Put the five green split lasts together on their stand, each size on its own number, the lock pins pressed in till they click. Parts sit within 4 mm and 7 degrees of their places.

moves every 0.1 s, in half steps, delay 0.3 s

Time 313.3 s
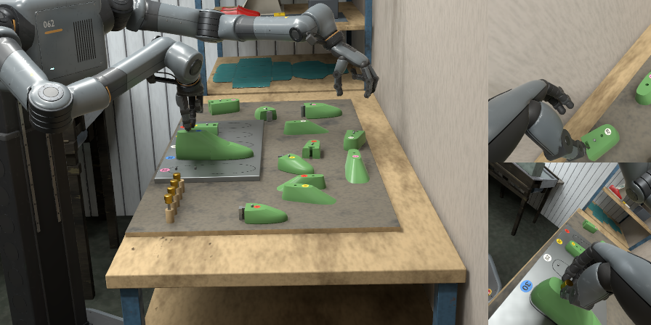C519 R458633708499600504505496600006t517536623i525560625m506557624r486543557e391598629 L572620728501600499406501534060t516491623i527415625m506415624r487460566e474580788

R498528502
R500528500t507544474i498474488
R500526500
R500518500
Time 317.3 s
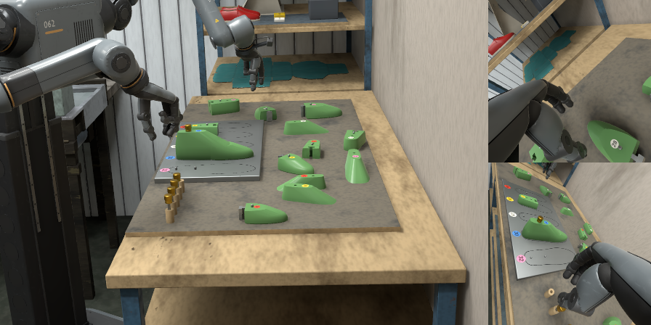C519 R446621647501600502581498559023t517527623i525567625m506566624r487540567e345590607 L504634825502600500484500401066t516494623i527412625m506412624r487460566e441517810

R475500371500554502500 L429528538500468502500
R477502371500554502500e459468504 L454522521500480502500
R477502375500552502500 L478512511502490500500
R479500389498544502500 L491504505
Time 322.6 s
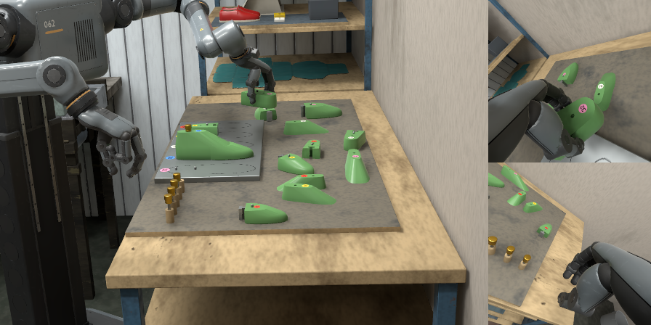C519 R434621588501600500598499478023t517527623i525567625m506566624r487540567e321577607 L508630759500600500427500431048t516486623i526422625m506420624r487458557e452565823

L473500413498562500500
L467500414498564500500
L463500415498566502500
L458500417498570502500e510506487
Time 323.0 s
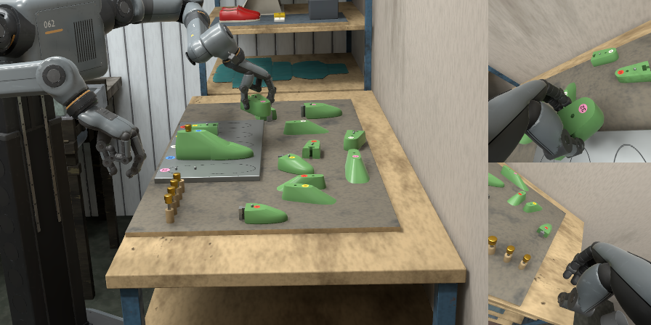C519 R434621589501600500598499478023t517527623i525567625m506566624r487540567e321577607 L505630741500600500405500469048t517486623i526422625m506421624r486457556e455571820

L454500418500572500500e512502488
L448498419498574500500e510506487
L442498418498576502500e510512487
L436500419500580502500e515512480
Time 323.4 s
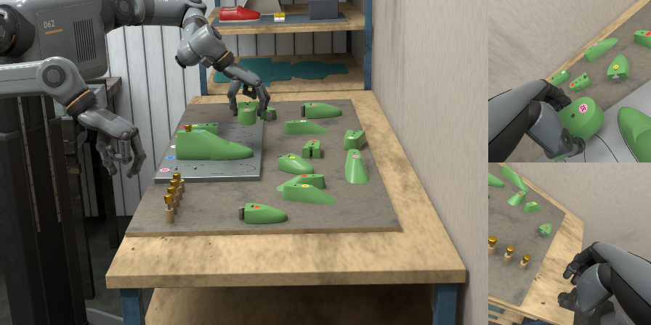C519 R434621588501600500598499478023t517527623i525567625m506566624r487540567e321578607 L498630725500600500401500512048t517486624i526422625m506421624r486457556e457574818

L430500418500582502500t501480497
L425500420498584502500
L421504421497584504500
L422512427499582504500
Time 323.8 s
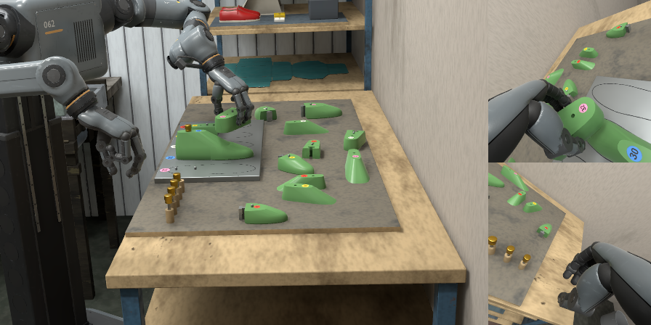C519 R434621589501600499598499478023t517527623i525567625m506566624r487540567e321577607 L485630707501600501423500564048t517486624i526422625m506421624r486457556e460576814

L429530438500574502500
L441546450498558502500
L462558470497536504500
L480556487500520502500
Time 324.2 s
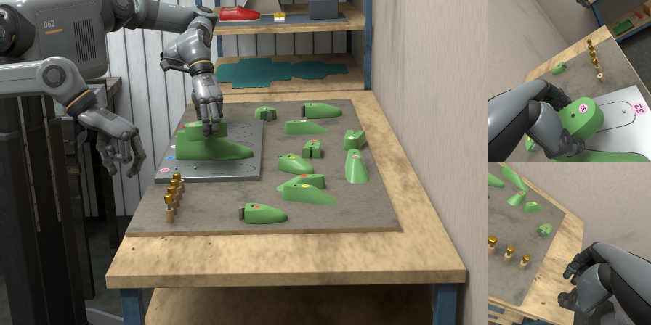C519 R434621589501600500598499478023t517527623i525567625m506566624r487540567e321577607 L469631690501600500475500597048t517486624i526422625m506421624r486457556e466581805

L490538496
L496518499
hold
hold
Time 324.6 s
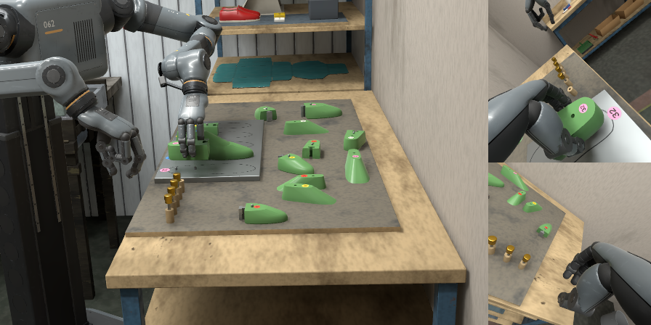C519 R434621588501600500598499478023t517527623i525567625m506566624r487540567e321577607 L460643683501600500506500600048t517486624i526422625m506421624r486457556e468587797

hold
hold
hold
hold
L498498502t500481497m500509499
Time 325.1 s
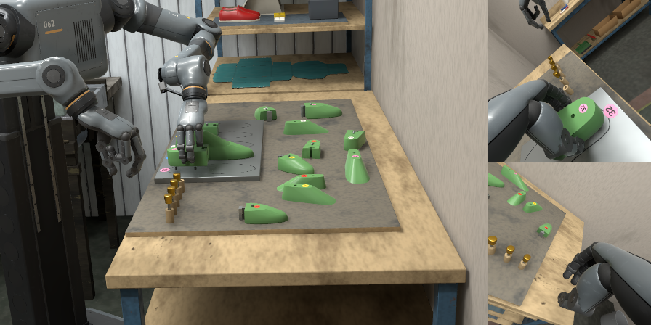C519 R434621588501600500598499478023t517527623i525567625m506566624r487540567e321577607 L460645683501600500506500600048t517486624i526422625m506421624r486457556e467589797

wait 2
L500502500
L500504500
L500508500500498500500
L500510500
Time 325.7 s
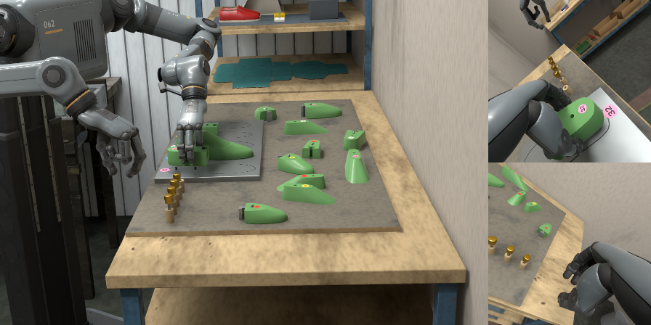C519 R434621588501600500598499478023t517527623i525567625m506566624r487540567e321577607 L459645683501600500506500600048t515486624i526422625m506420625r486457556e467589797

L498508500498498500500
L500504500
L500502500t503481497m500510498
L500502502
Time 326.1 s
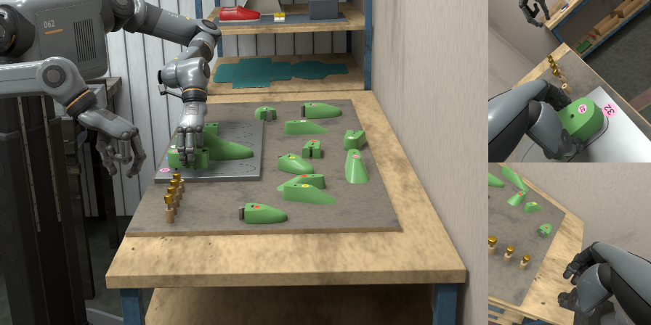C519 R434621588501600500598499478023t517527623i525567625m506566624r487540567e321577607 L459647683501600500505500600048t515486624i526422625m506420625r486457556e467590797

L498502502
L498502500
L498504500
L500506500
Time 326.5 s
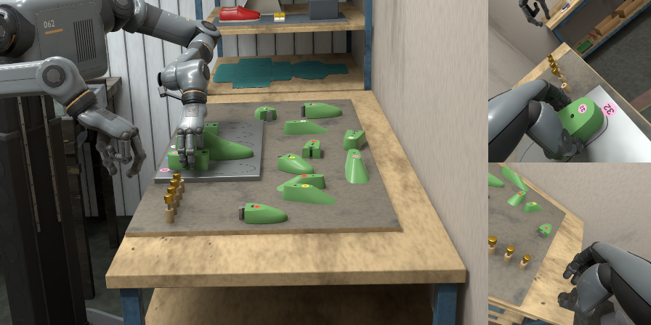C519 R434621588501600500598499478023t517527623i525567625m506566624r487540567e321577607 L459648683501600499505501600048t516486624i526422625m506420625r486457556e466590797

L500508500
L500506500
hold
L500502500
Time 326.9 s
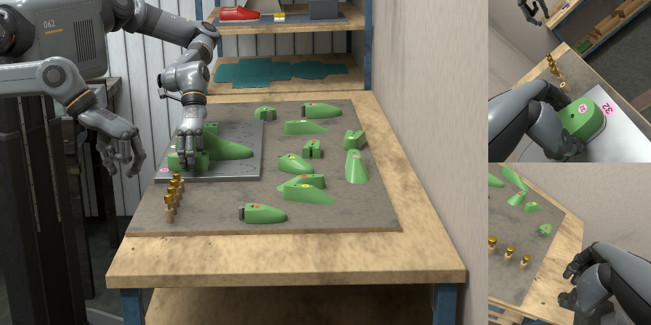C519 R434621589501600500598499478023t517527623i525567625m506566624r487540567e321577607 L459649683501600499505501600048t516486624i526422625m506420625r486457556e466591797

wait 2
Lt501490499i500504499m500505499
L500500500t500501500i500501500m500501500
Li500499500m500499500
L500498500t500501500i500498500m500498500
L500494500t500501500i500498500m500498500
L502486500t500502500i500497500m500497500
L502462500t500505500i501494500m500495500r500501504
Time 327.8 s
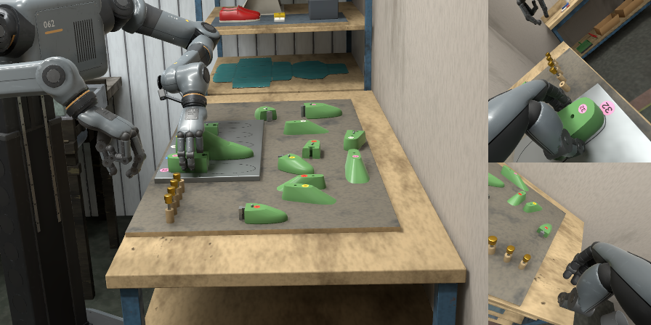C519 R434621588501600500598499478023t517527623i525567625m506566624r487540567e321577607 L459650683501600499505501600052t516488624i526421625m506419625r486457556e466591797

L502436502500498500500t501504500r500503506
L506418513500494500500t501502500r500502507e512450516
L518412527500486500500r500501506e506438529
L535416550502476500500r500500504e492424551
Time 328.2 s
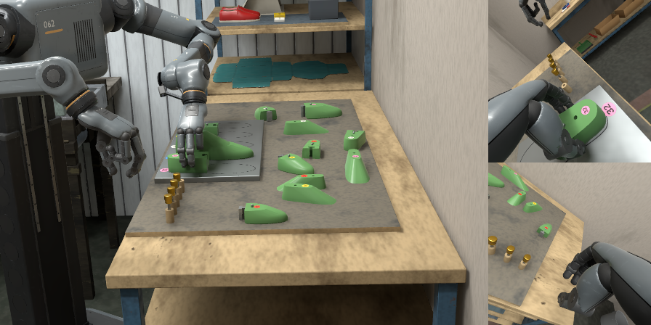C519 R434621589501600500598499478023t517527623i525567625m506566624r487540567e321577607 L460646683501600499505501600057t516491624i527418625m506416625r486457557e467590797

L552424571502466500500r500500503
L568448581500460502500
L580474585500458502500
L591490581500460500500
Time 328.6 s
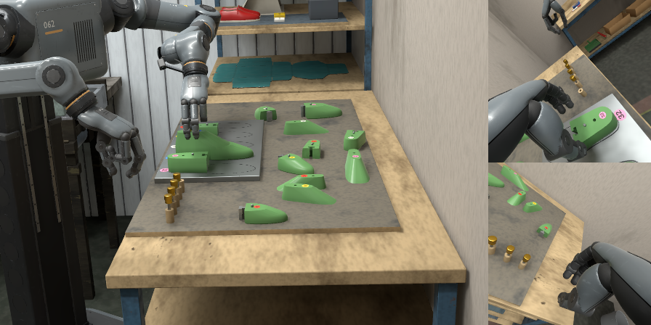C519 R434621588501600500598499478023t517527623i525567625m506566624r487540567e321577607 L465626691501600499491501600062t517493624i527414625m506414625r487460565e466572808

L596498572500464500500
L604500563502468502500
L607500553502472500500
R500500500 L613500544500478500500
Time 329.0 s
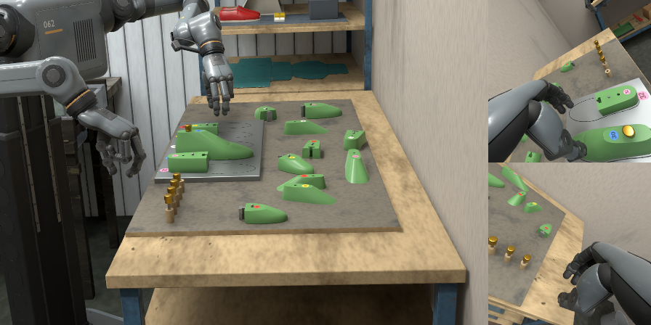C519 R434621589501600500598499478023t517527623i525567625m506566624r487540567e321577607 L480620706501600499465502594062t517493624i527414625m506414625r487460567e458558818

L610500537500482500500
L593500527500486500500
L570502517500492498500
L543500507500496498500
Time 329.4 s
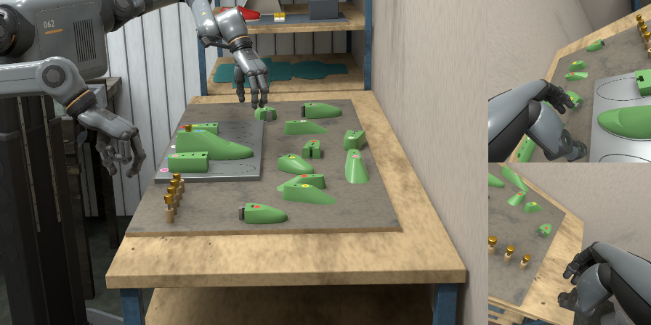C519 R434621588501600500598499478023t517527623i525567625m506566624r487540567e321577607 L503620718500600499446501584062t517493624i527414625m506414625r487460567e455553820

L520500503
L506498501
hold
hold
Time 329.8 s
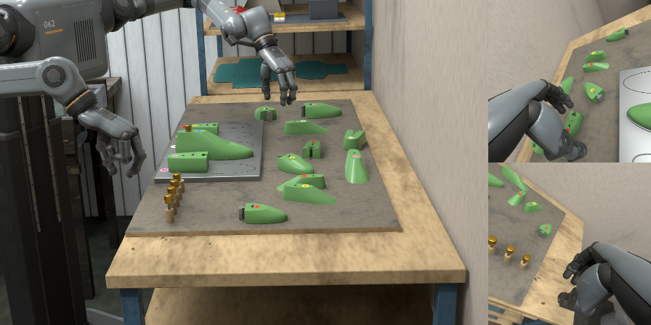C519 R434621588501600500598499478023t517527623i525567625m506566624r487540567e321577607 L520620722500600499440501580062t517493624i527414625m506414625r487460567e458557818

hold
hold
B502500507
B506500521
R502500500 L502502502 B510500538
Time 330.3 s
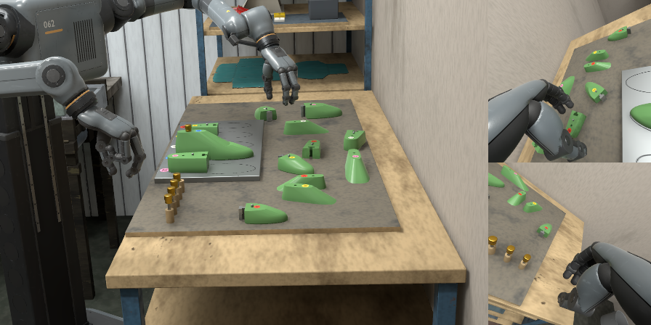C519 R434621589501600500598499478023t517527623i525567625m506566624r487540567e321577607 L520620722500600499440501580062t517493624i527414625m506414625r487460567e458557818

B513501553
R508500503 L505504505 B515501563
R505500505 L501500504500498500500 B517501569
B519501572
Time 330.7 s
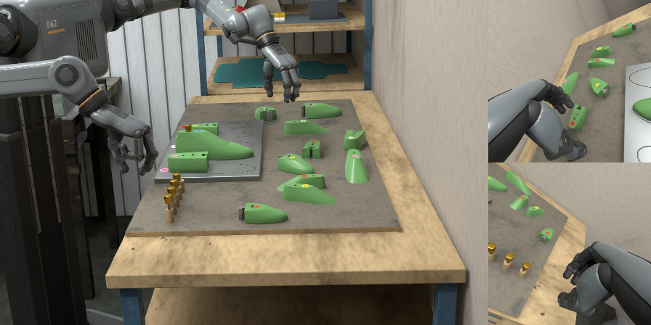C519 R442621591501600500599499483023t517527623i525567625m506566624r487540567e329577604 L522620729500600499436501577062t517493624i527414625m506414625r487460567e455557822

B519501573
B518501572
B517501565
B515501556
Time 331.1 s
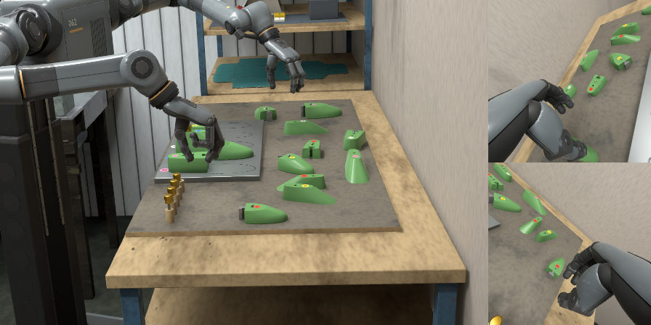C519 R480621611501600500600499506023t517527623i525567625m506566624r487540567e371578597 L526620763501600499420501560062t517493624i527414625m506414625r487460567e437557839

B511501544
R496498497 B507501529
L497498495 B504500513
R495498493 L499498494
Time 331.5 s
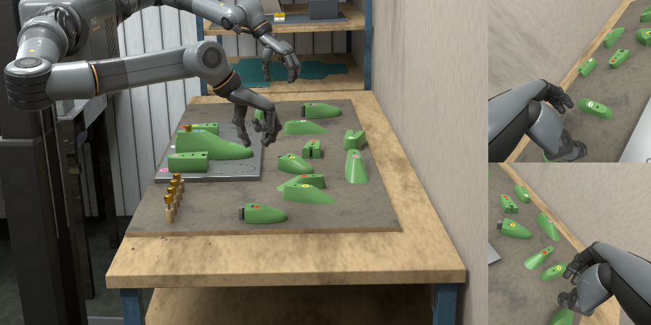C519 R507621632501600500597499525023t517527623i525567625m506566624r487540567e400578598 L523621791501600499410501544062t517493624i527414625m506414625r487460567e423557848

L501498496500502500500
hold
R500500502
hold
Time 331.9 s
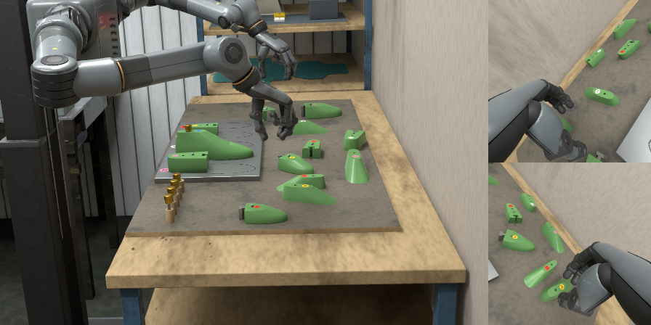C519 R512621637501600500596499529023t517527623i525567625m506566624r487540567e404577599 L522620796501600499408501540062t517493624i527414625m506414625r487460567e421558849

hold
hold
R503494509500498500500
R508490524500492500500t500497500i500503499m500504500
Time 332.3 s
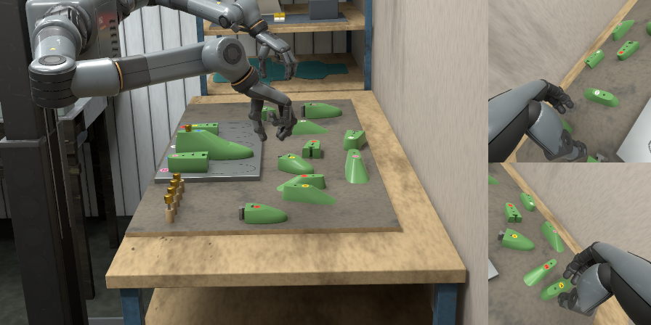C519 R511621637501600500596499528023t517527623i525567625m506566624r487540567e403577598 L522620795501600499409501541062t517493624i527414625m506414625r487460567e422557849

R517490557500482500500t500491500i501509499m500509500
R529500589500472500500t500486500i501514500m500514500
R537526613500466500500t500483500i502516500m500517500
R542552624500462500500t500486500i501513500m500514500
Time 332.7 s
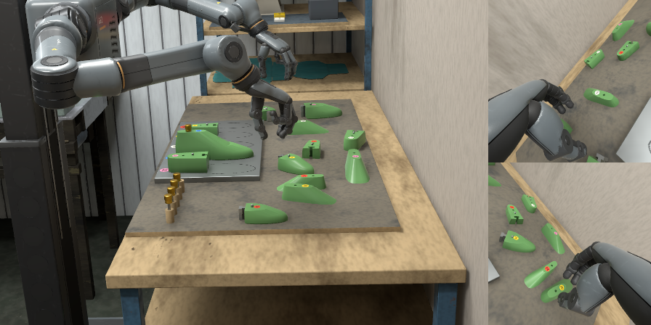C519 R512620639501600500595499531024t517526623i525567625m506567624r487540567e405578599 L522620795501600499409501541062t517493624i527414625m506414625r487460567e422557849

R541572628500460500500i501508500
R540578624500462498500
R529578598500470498500
R520568568500478498500
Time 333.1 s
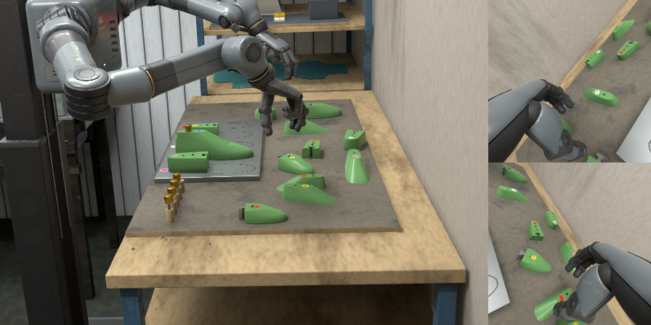C519 R521627664500600500583500555063t517507623i527587624m506587624r487540567e425590610 L522620795501600499409501541062t517493624i527414625m506414625r487460567e422557849

R509546534
R502526510
R500512498502500500500
L500500498
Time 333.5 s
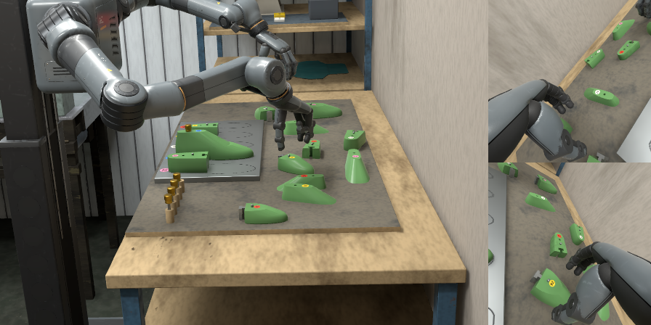C519 R527642683500600500570500571067t517505623i527589625m506589624r487540567e434597620 L522620796501600499409501541062t517493624i527414625m506414625r487460567e422557849

hold
L500500500
R500502502
R499510504498498498500 L498498502
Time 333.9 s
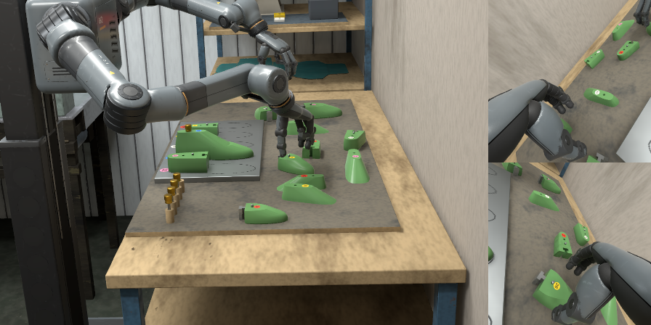C519 R527644684500600501570499571067t517505623i527589625m506589624r487540567e434598620 L522620795501600499409501541062t517493624i527414625m506414625r487460567e422558849

R501520506
R501530504498498500500 L500500500
R502536502498498500500t500505500i500497500m500497500
R500534502500498500500t500507500i499494500m500495500
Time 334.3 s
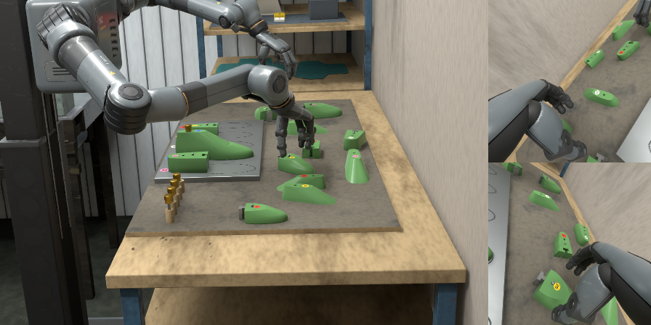C519 R527645684501600500570499572067t517505623i527589625m506589624r487540567e434598620 L522620795501600499409501541062t517493624i527414625m506414625r487460567e422557849

R500530502m500495500
R500520500t500505500i499495500m500495500
R500512500t500505500i500495500m500495500
R500506500i500495500m500495500
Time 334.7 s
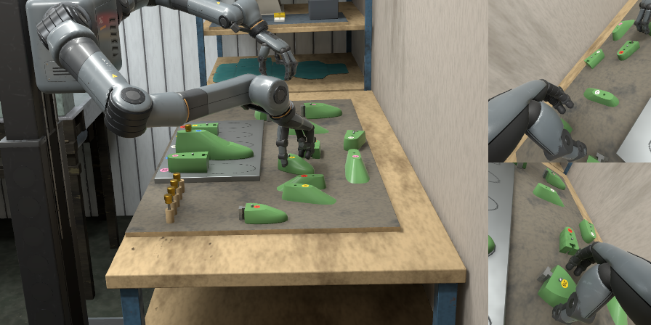C519 R527652685501600499568500573061t517508623i527586625m506586624r487540567e434601622 L522620795501600499409501541062t517493624i527414625m506414625r487460567e422557849

Rt500499500i500500501m500495500
Rm500495500
Rt500500501i500499500m500501500
Rt501508500i500496499m500498499r500500499
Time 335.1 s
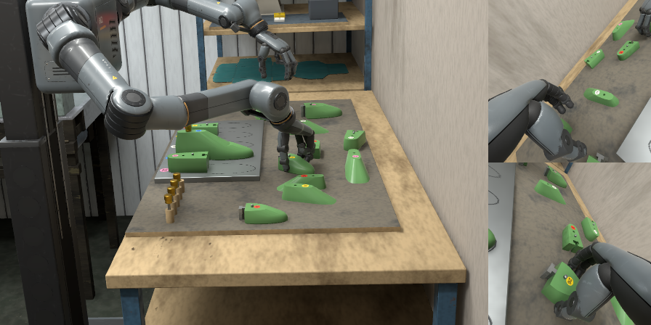C519 R527655685501600499568500573051t517513623i527581625m506579625r487540567e434602623 L522620795501600499409501541062t517493624i527414625m506414625r487460567e422557849

Rt501516499i499493499m500495499r500500497
Rt501520497i499491499m500491498
Ri499490499r500500497
Rt502519497i499489499m500490498r500500497
Rr500500497
R500498500r500500497
